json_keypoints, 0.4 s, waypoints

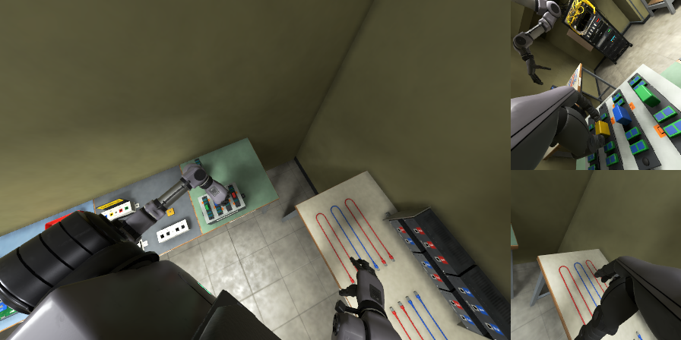R 283 -312 1120, 0 0 -100, 100 0 0, 96, tips 15 -12 123, 26 105 124, 5 106 125, -16 106 122, -40 102 103. L 265 257 959, 27 -21 -94, 35 93 -11, 7, tips 13 -32 123, 22 -63 125, 5 -45 63, -12 -42 56, -28 -41 51. Base. Camera 206 32 1808, 30 21 -93, 57 -82 0
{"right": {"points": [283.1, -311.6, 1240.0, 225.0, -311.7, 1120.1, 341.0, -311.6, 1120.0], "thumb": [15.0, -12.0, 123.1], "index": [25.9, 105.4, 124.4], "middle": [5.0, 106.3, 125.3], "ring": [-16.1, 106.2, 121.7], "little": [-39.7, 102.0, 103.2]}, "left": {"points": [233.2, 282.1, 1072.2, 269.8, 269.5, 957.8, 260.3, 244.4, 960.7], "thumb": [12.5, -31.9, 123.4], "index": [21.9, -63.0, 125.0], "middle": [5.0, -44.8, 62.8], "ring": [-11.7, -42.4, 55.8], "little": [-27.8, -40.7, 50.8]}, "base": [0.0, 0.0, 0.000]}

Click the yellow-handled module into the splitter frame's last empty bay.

{"right": {"points": [283.5, -311.8, 1239.8, 225.4, -311.8, 1119.8, 341.4, -311.8, 1119.8]}, "left": {"points": [232.7, 282.1, 1085.3, 270.4, 269.6, 971.2, 260.4, 243.6, 974.2], "thumb": [12.5, -30.9, 123.4], "index": [21.9, -64.0, 125.0], "middle": [5.0, -44.8, 62.7], "ring": [-11.7, -42.5, 55.7], "little": [-27.6, -40.7, 50.7]}, "base": [-0.5, 0.5, -0.001]}
